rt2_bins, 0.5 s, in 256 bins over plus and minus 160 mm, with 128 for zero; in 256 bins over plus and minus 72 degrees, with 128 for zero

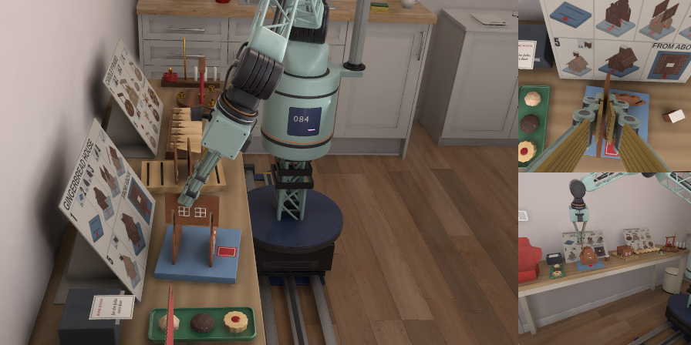R 988 -441 209, -6 -42 -91, -99 14 0, 4. Base. Camera 2137 -440 944, -86 12 -50, 10 99 6

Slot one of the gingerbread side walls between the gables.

0 128 128 90 128 128 128 255 128 128 128
